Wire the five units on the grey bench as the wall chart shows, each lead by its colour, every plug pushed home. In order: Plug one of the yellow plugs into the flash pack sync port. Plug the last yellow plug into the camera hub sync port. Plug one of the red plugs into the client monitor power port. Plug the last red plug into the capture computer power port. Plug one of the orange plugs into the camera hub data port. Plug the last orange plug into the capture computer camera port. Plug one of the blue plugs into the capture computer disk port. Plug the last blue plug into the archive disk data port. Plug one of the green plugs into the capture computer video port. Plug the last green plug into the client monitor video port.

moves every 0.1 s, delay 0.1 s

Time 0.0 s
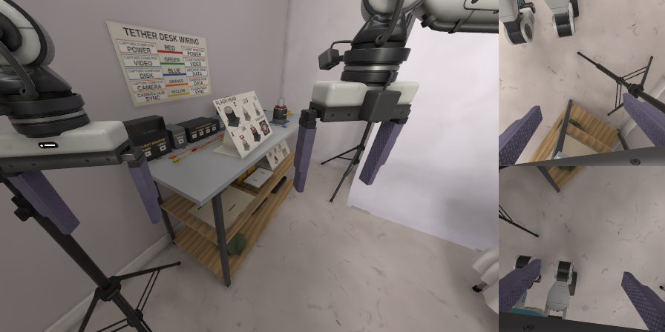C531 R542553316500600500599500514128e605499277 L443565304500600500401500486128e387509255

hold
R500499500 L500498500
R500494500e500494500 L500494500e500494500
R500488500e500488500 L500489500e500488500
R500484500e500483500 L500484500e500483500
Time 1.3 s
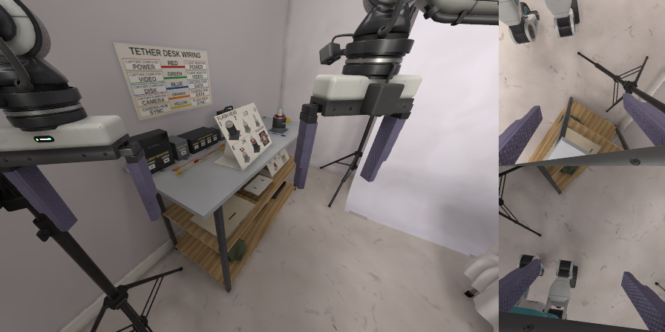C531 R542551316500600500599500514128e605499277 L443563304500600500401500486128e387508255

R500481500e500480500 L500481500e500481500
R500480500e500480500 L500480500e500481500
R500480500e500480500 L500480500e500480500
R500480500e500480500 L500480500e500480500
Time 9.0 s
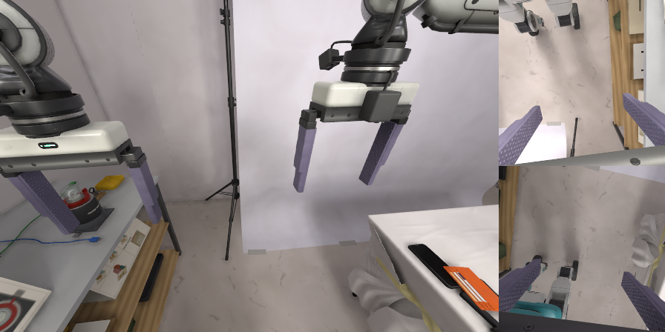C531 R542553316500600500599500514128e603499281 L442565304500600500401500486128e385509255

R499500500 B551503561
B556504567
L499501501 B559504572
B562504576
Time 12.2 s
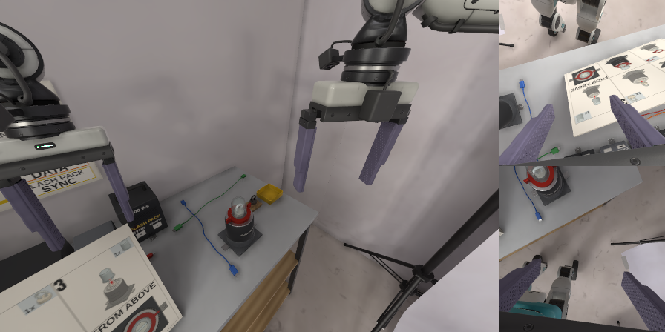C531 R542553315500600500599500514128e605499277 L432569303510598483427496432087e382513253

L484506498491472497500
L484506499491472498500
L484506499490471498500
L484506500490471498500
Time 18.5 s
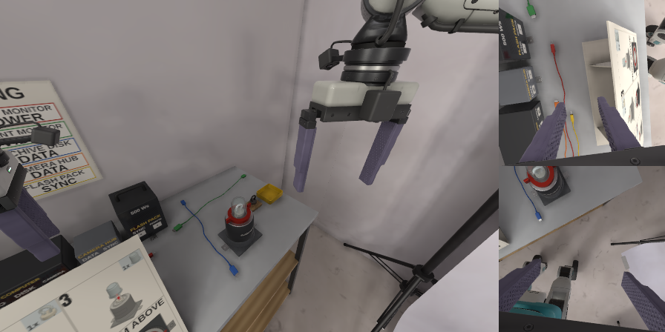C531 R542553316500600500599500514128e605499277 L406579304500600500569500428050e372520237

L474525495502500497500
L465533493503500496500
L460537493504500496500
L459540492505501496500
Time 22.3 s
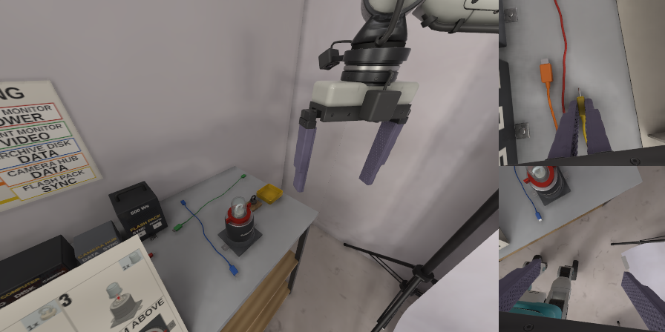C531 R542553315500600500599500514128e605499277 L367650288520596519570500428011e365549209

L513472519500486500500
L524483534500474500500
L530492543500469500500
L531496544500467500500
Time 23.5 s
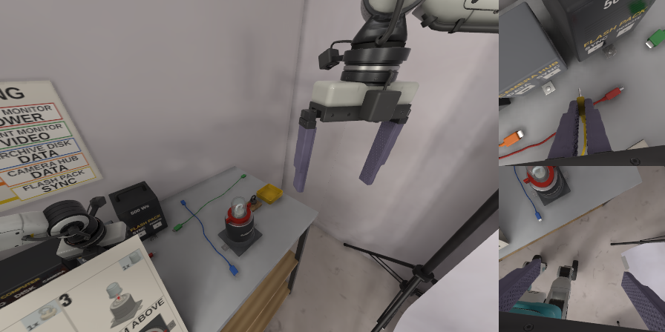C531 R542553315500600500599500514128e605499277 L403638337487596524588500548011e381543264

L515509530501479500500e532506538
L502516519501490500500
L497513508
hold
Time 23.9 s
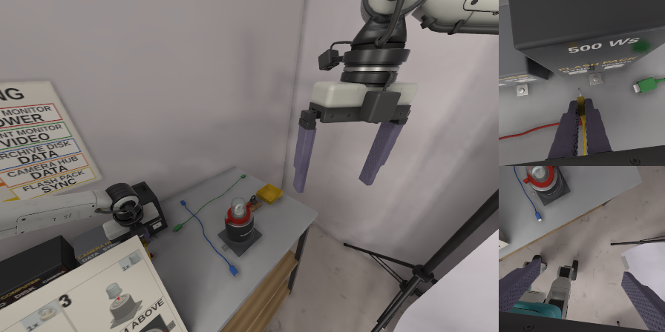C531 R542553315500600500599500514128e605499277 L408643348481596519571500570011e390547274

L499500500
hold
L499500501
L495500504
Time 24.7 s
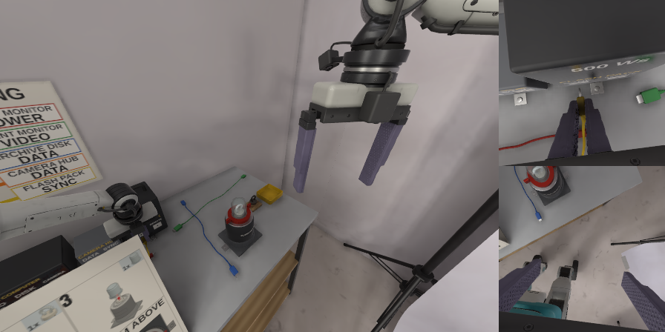C531 R542553316500600500599500514128e605499277 L405643351481596520572500570011e391548275

L495500505
L494500507
L490500509
L489500510
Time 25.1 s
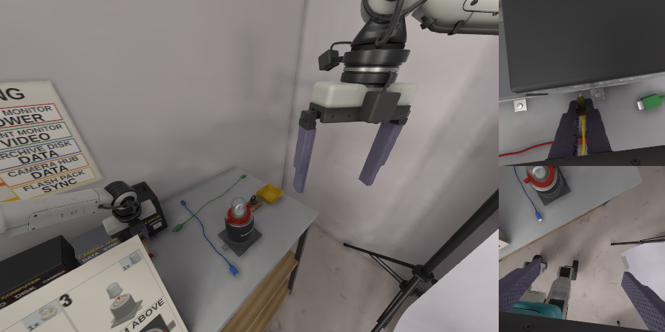C531 R542553316500600500599500514128e605499277 L403643354482596519572500569011e392549276

L490500510
L490500509
hold
L497500502
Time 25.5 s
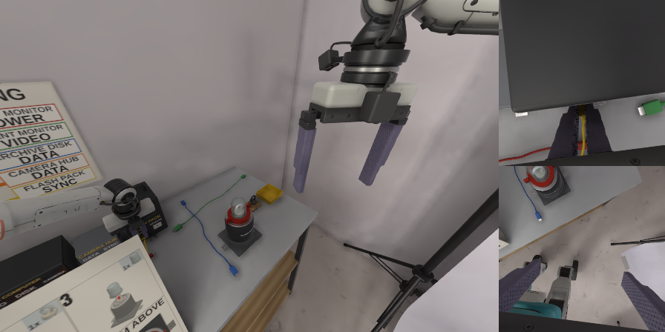C531 R542553316500600500599500514128e605499277 L402643355482597518572500570011e393549277

L500500499
L501500498
hold
hold
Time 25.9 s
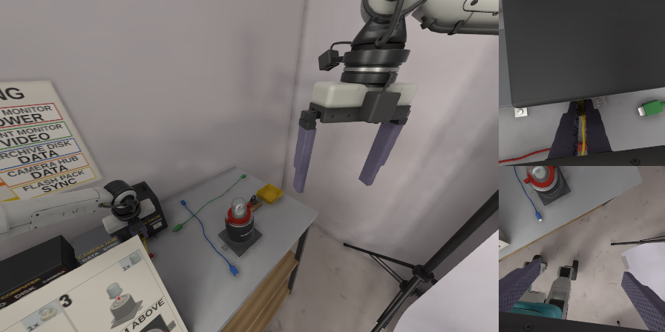C531 R542553315500600500599500514128e605499277 L402643355481596520572499569011e392549276

L501499499499500500515
hold
hold
hold
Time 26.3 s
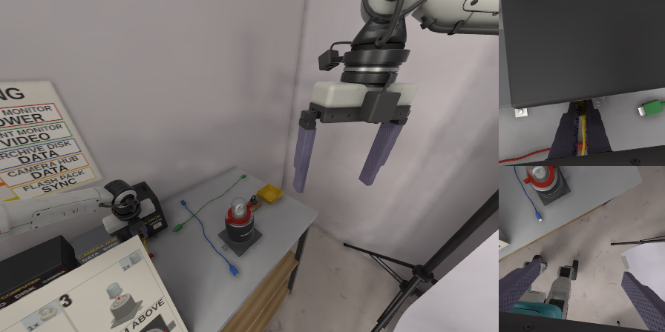C531 R542553315500600500599500514128e605499277 L402643355481596520572500569011e392549276

hold
L500500499
L500499499
L502488497
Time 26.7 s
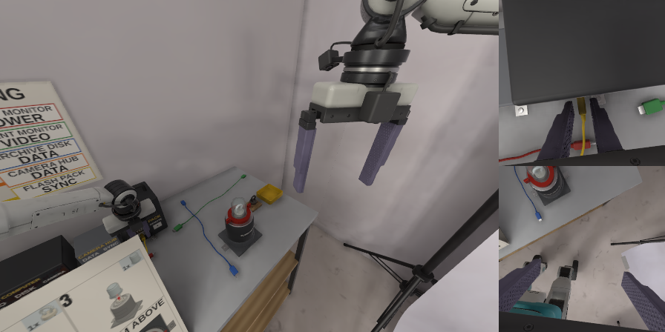C531 R542553315500600500599500514128e605499277 L402643354481596520572500569026e392549276

L503475495500499500500
L500467490500494500500
L494467483500486500500
L484479472500474500500
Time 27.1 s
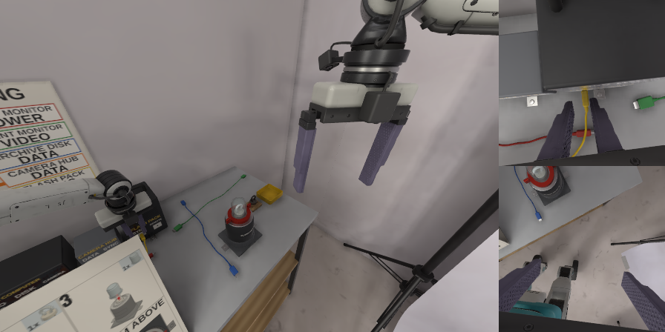C531 R542553316500600500599500514128e605499277 L402630350479596518564500577026e388542272

L475492462499464500500e487489484
L471498458499459500500
L471499457499458500500
L471499457499458500500
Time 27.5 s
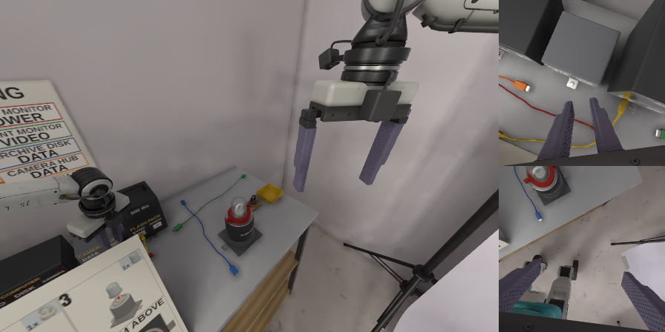C531 R542553316500600500599500514128e605499277 L392627335473596506519500598026e383538266

L471499457500458500500
L472499459500459500500
L474499461499462500500
L479498469499469500500
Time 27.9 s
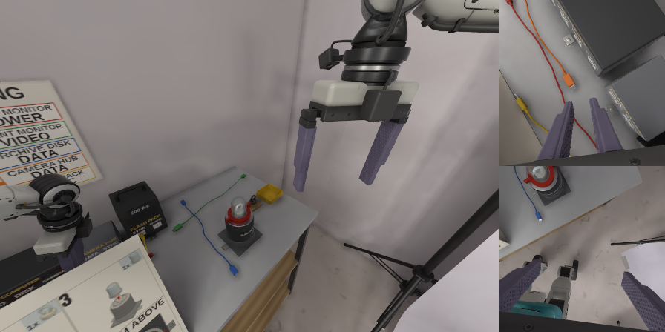C531 R542553316500600500599500514128e605499277 L377627314476596487451499587026e374539254

L485499478499478500500
L493499489499488500500
L498500497
hold
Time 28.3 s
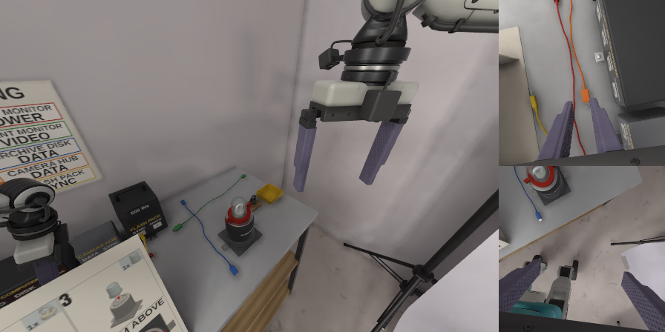C531 R542553316500600500599500514128e605499277 L373626308480596482434500575026e373540250

hold
L508506489498499498495e499499498
L516513477496496496500e497502494
L521518470496495496500e495506490
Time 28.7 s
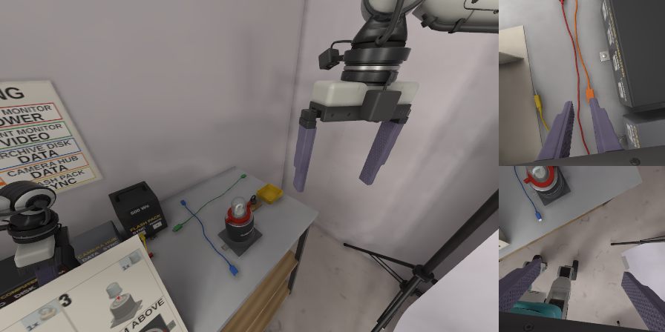C531 R542553316500600500599500514128e605499277 L377629304483596478432504573026e372540249

L524520466496494496500e494508487
L524520465495494495500e495507488
L523521467495494495500e495507488
L517524475497496496500e497509493
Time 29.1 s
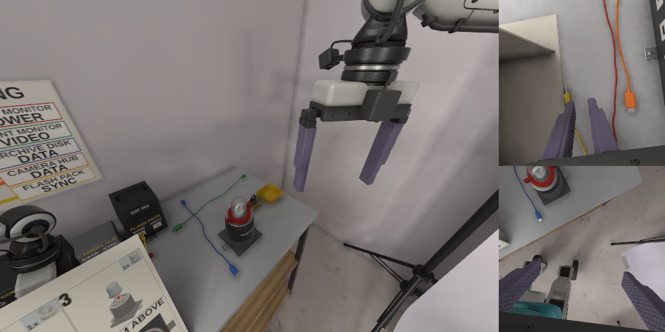C531 R542553315500600500599500514128e605499277 L387638289491595471426513566021e370543244

L510527484499497498500e499508498
L504527492e501507504
L501523498
L500513500
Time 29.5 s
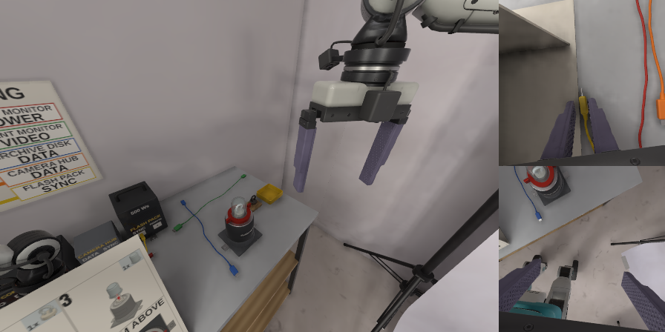C531 R542553315500600500599500514128e605499277 L389650284493595470425515564021e370547245

hold
hold
L500500500500500500479
hold
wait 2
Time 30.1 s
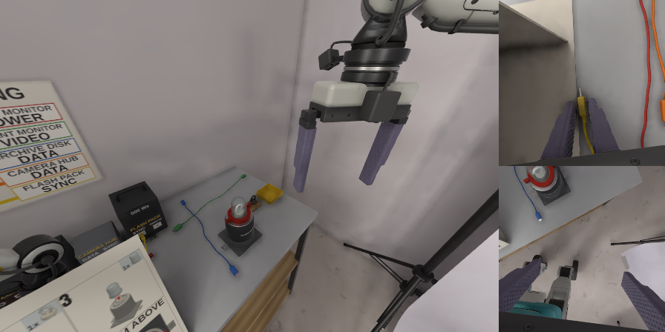C531 R542553315500600500599500514128e605499277 L389651284493595469425515564021e370547245

hold
hold
L499498501501501500500
L496487504501505501500
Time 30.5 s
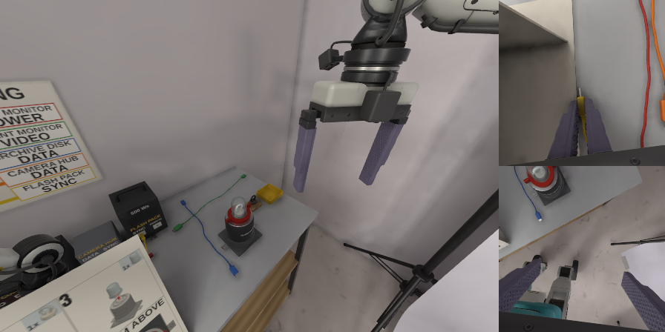C531 R542553316500600500599500514128e605499277 L389650284493595470425515564011e370547245

L492476509502510502500
L485475517505520505500
L481480525508529507500
L490488531507533505500
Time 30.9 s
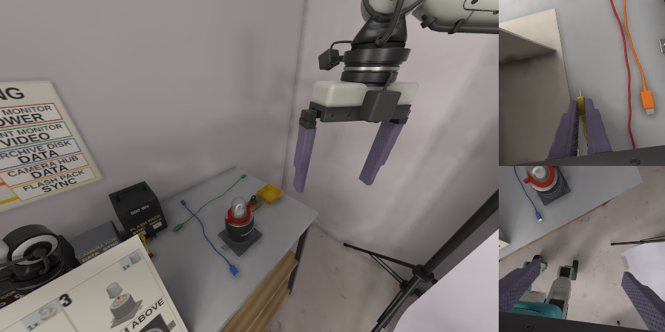C531 R542553316500600500599500514128e605499277 L384641290482596479441507581011e369544242

L501494533505533502500
L508496534502533501500e506493515
L510497535501534501500
L510497535501534500500
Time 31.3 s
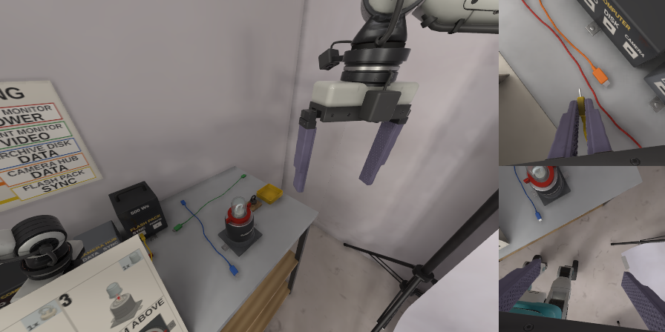C531 R542553316500600500599500514128e605499277 L385638302473596495482501598011e371542246

L511498534500533500500
L511498534500533500500
L511498535501534500500
L511498535501534499500e505496509
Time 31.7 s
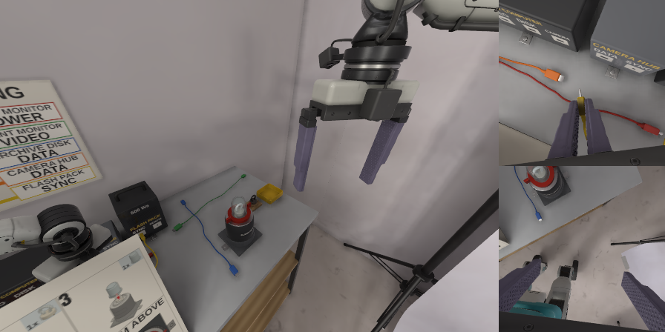C531 R542552316500600500599500514128e605499277 L390637320474596510539501592011e374541254

L509500532500531499500
L502508525500521500500
L496517517501510500500
L496514508
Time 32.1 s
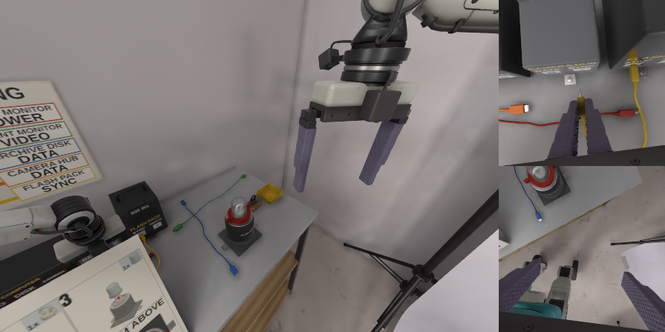C531 R542553315500600500599500514128e605499277 L393640332481596519571501571011e377542259

hold
hold
hold
L495500504
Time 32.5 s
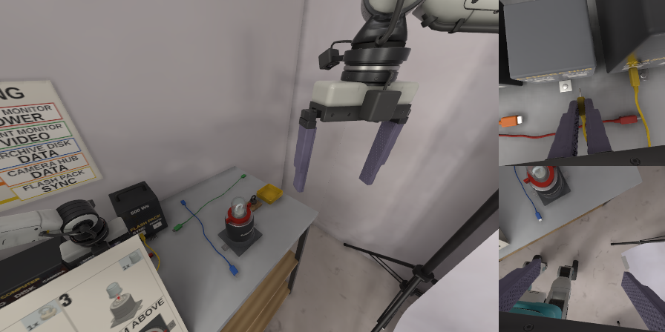C531 R542553316500600500599500514128e605499277 L392642333481596520572500570011e377543259

L492500507
L492500508
L494500506
L495500505
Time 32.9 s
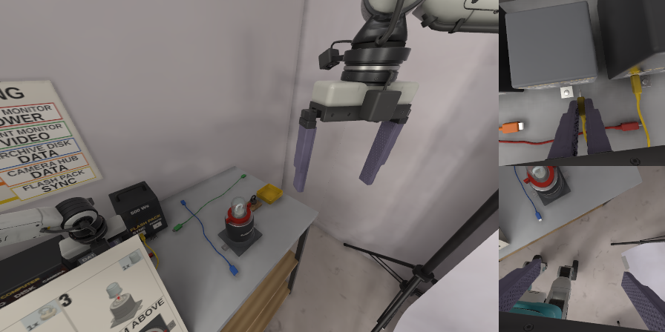C531 R542553316500600500599500514128e605499277 L389642336481596520571500570011e378544260

L495500505
L494500507
L490500509
L489501510
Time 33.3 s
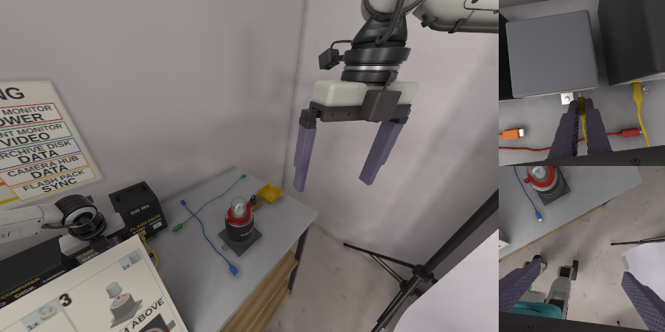C531 R542553316500600500599500514128e605499277 L387642339481596519572500570011e379544262

L490501510
hold
hold
L497501502
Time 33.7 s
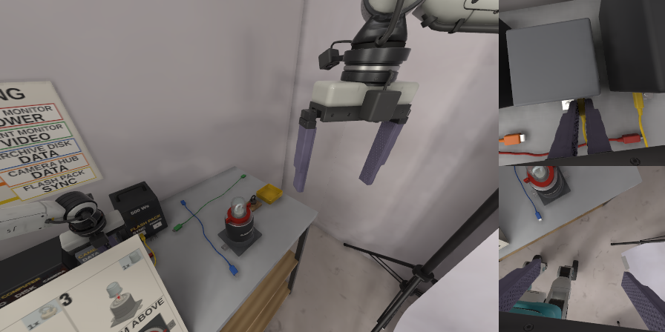C531 R542553316500600500599500514128e605499277 L386642340482597518572500570011e379545263

L500501499
L501501499
L501500499
hold
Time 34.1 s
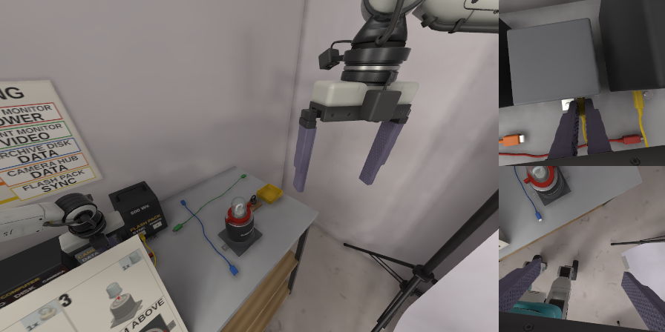C531 R542553315500600500599500514128e605499277 L386642339481596520571500570011e379544261

hold
L501500499500500500516
hold
hold
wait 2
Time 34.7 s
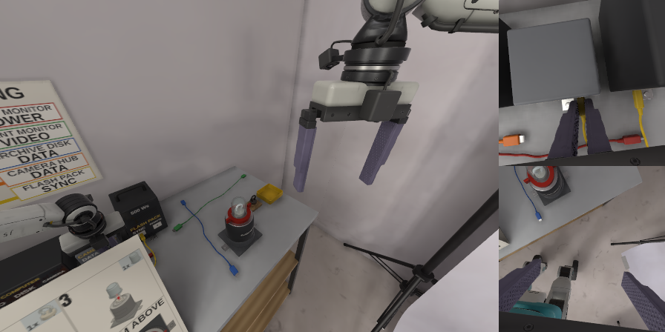C531 R542553315500600500599500514128e605499277 L386642339480596520572500570019e379544261

hold
L501493499
L503481496
L502471491500498500500
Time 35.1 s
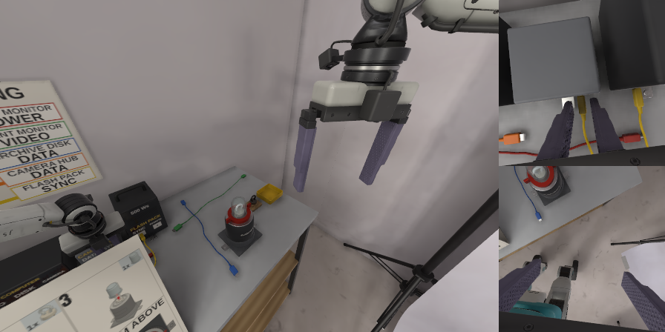C531 R542553315500600500599500514128e605499277 L387640339481596520571500570027e378543260

L496467484500493501500e492482484
L486475474501485501500
L474491462501477502500
L467502455501472503500
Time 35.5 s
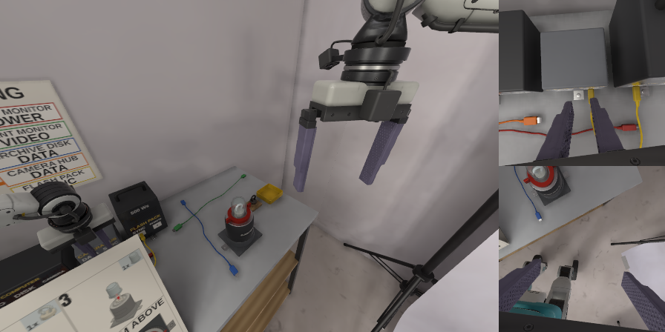C531 R542553316500600500599500514128e605499277 L383628330476595518559499581027e372538250

L466505453501470504500
L467504453501470504500
L466504453500470504500e490511470
L465504453499470504500e493510474
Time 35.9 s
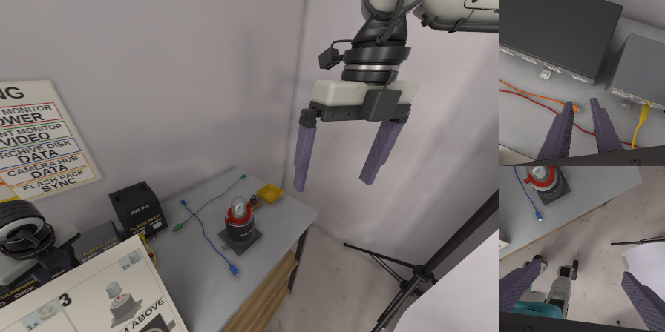C531 R542553315500600500599500514128e605499277 L367629309465594507518499598027e367542236

L466505453499470504500
L467504454499470504500
L466503453498470504500
L466504453498470504500
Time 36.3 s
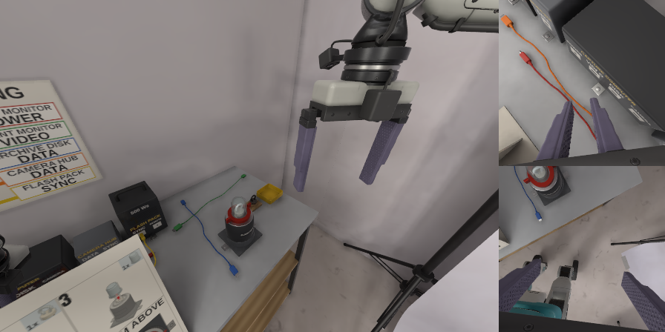C531 R542552316500600500599500514128e605499277 L352631289461591489472500596027e365545225

L467504453498471504500
L470503458497474503500
L476502466498478502500
L484502478498486502500
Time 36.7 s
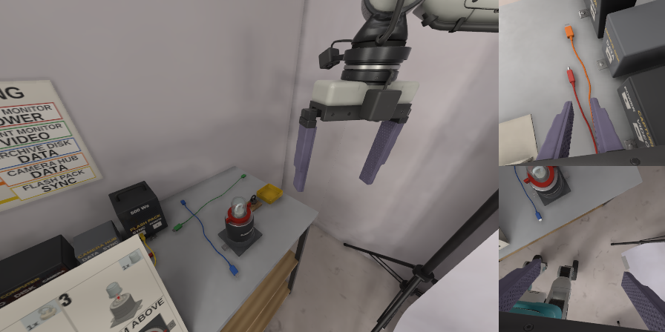C531 R542552316500600500599500514128e605499277 L338633270466589470435500576027e365547219

L493501491499494501500
hold
hold
hold
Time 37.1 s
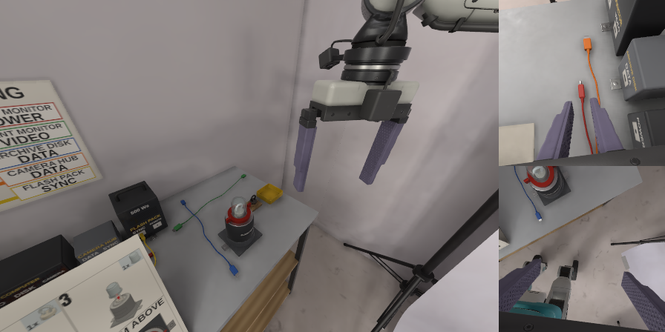C531 R542552316500600500599500514128e605499277 L335633266468588466428500570027e365547218

L492510491500501500500
L484520482500502500500
L483526481
L488529487500501500500
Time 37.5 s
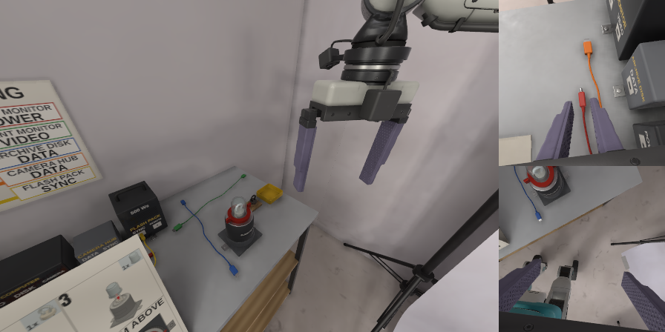C531 R542552316500600500599500514128e605499277 L330640260467588467429500571027e365548216

L494529494
L498524498
L500514499
hold
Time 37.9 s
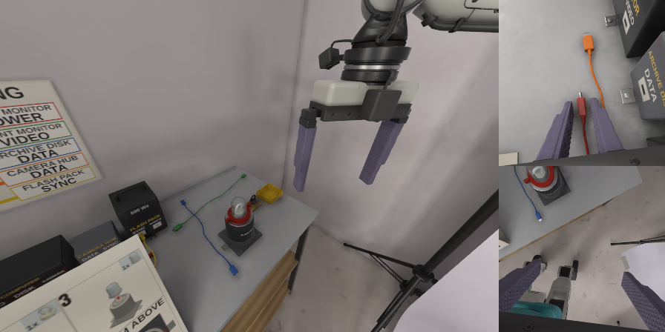C531 R542552315500600500599500514128e605499277 L328651258467588467430501571027e365549220

hold
hold
L500500501500500500473
hold
hold
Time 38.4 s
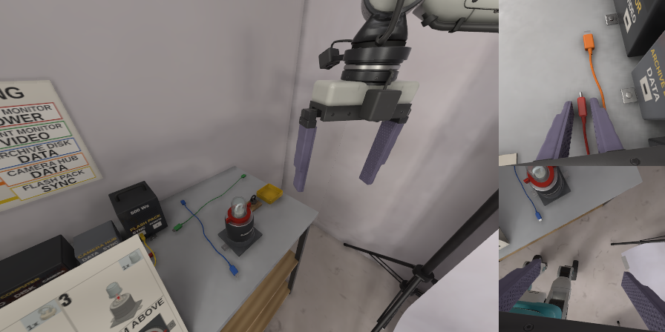C531 R542552316500600500599500514128e605499277 L328651258467588467430500571027e365549220

hold
L499498499
L495485495500502500500
L489474488500504500500
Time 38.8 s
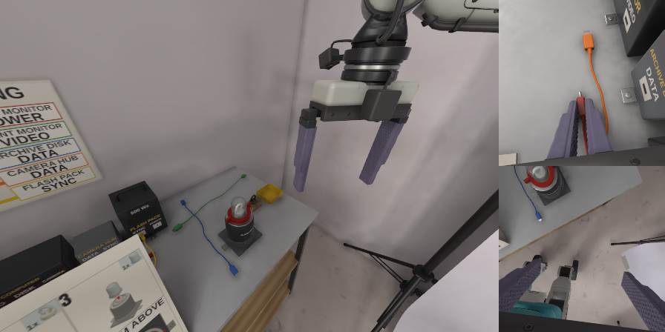C531 R542553315500600500599500514128e605499277 L328649258467588467430500571012e365549217

L477480473500506500500
L464492460500509500500
L458498454500511500500
L458498453500512501500
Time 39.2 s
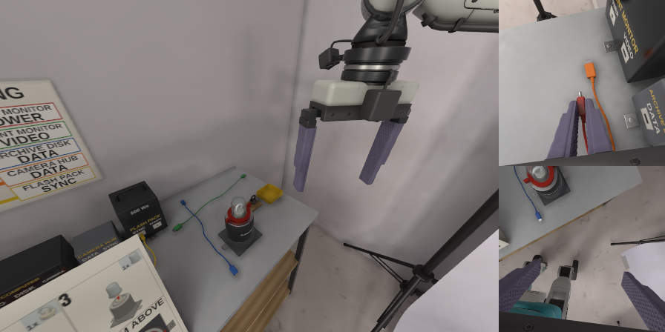C531 R542552316500600500599500514128e605499277 L316642245464589471439500579012e366549200

L459498454500512501500
L459497455500513501500
L460497459500518501500
L463496466500524501500
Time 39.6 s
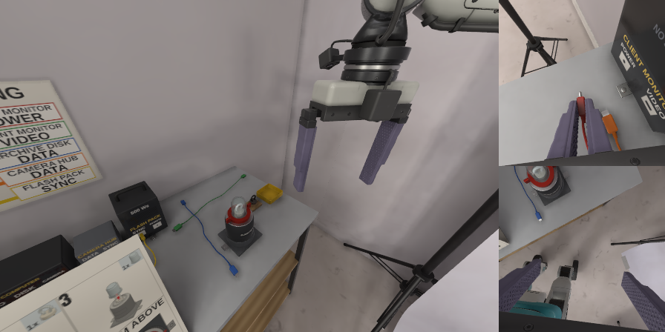C531 R542553316500600500599500514128e605499277 L297642225458589479455500590012e370549187

L475495482500529501500
L487495499500533500500
L495496510500535500500e510502483
L498496514500534500500e510505485
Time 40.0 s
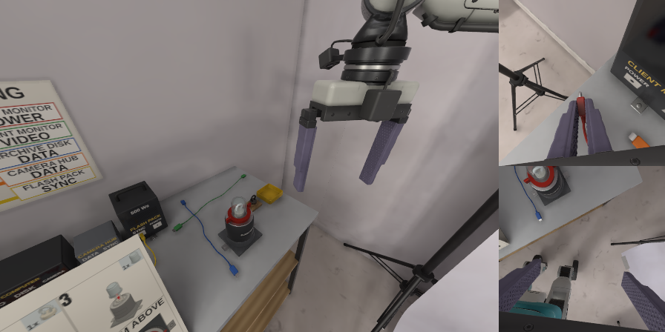C531 R542553315500600500599500514128e605499277 L287640220453588500500500600012e374549179

L499496515500534500500e507508490
L499495514500535500500e506512493
L499495514500535500500e501515500
L499499514500532500500e498517507
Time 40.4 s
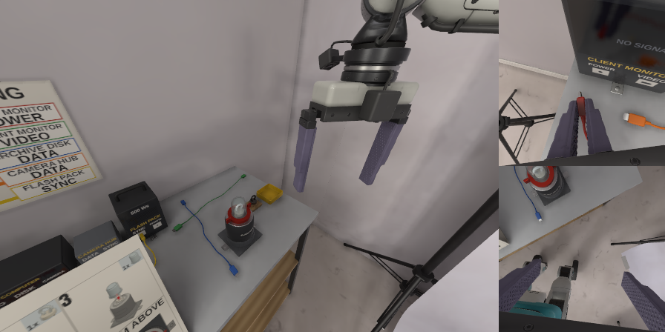C531 R542553316500600500599500514128e605499277 L287638226459588523549500587012e376554176

L496509514500522500500
L493517513500511501500
L494512507499504501500
hold
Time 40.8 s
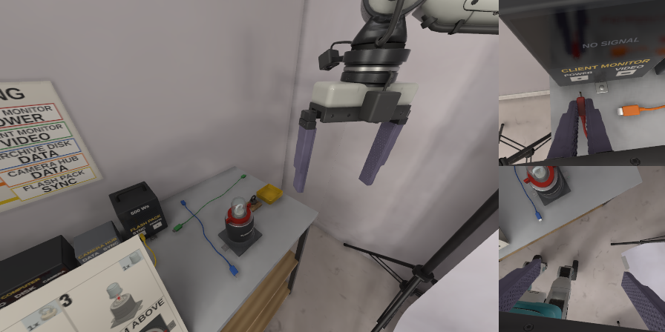C531 R542553315500600500599500514128e605499277 L285642231467588534571500570012e374559183

L500500499
hold
hold
L497501504
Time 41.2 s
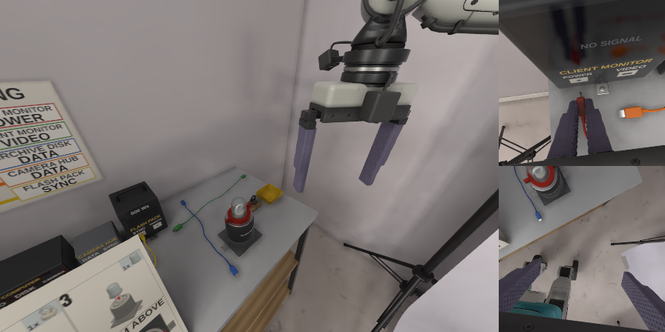C531 R542553316500600500599500514128e605499277 L285643231467588533571500570012e373559183

L494501507
L493500507
L494500506500501500500
L495500505
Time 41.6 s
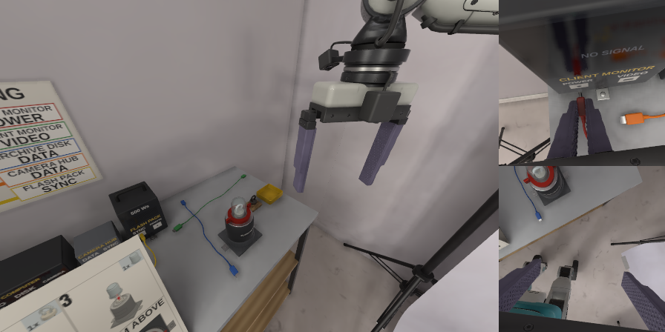C531 R542553315500600500599500514128e605499277 L283643234467588533571500570012e372560186

L496499505
L495500505
L493501507
L492501508
